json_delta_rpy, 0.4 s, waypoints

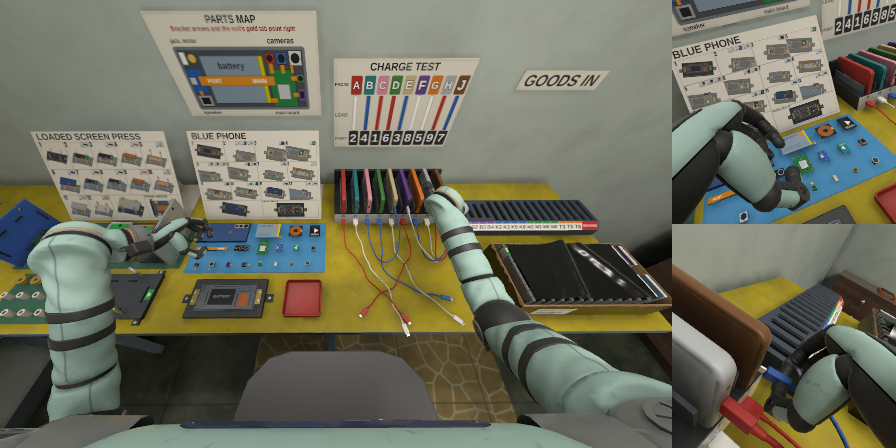R 581 -373 875, 39 -3 -92, 13 -99 8, 0, tips 15 30 90, 16 44 91, 5 37 53. L 377 284 1013, 3 -57 -82, -100 -4 0, 14, tips 14 -21 91, 14 -58 91, 6 -37 62. Base. Head 0 49. Camera 98 -1 1442, 62 0 -79, 0 -100 0

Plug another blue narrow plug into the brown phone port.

{"right": {"position": {"x": 2.0, "y": 4.0, "z": 4.0}, "rotation": {"roll": 0.1, "pitch": -1.5, "yaw": -3.6}, "thumb": {"thumb_x": 2.8, "thumb_y": 15.0, "thumb_z": -8.1}, "index": {"index_x": 2.8, "index_y": -12.0, "index_z": -7.9}, "middle": {"middle_x": 0.0, "middle_y": 0.0, "middle_z": 0.1}}, "left": {"position": {"x": -0.3, "y": 0.8, "z": -0.4}, "rotation": {"roll": -0.2, "pitch": 0.0, "yaw": 0.1}, "grip": 0.19, "thumb": {"thumb_x": -0.9, "thumb_y": 1.0, "thumb_z": 0.0}, "index": {"index_x": 0.0, "index_y": -0.1, "index_z": 0.0}, "middle": {"middle_x": 0.0, "middle_y": -0.1, "middle_z": 0.0}}, "base": {"forward": 0.0, "left": -0.1, "turn_left": 0.0}}
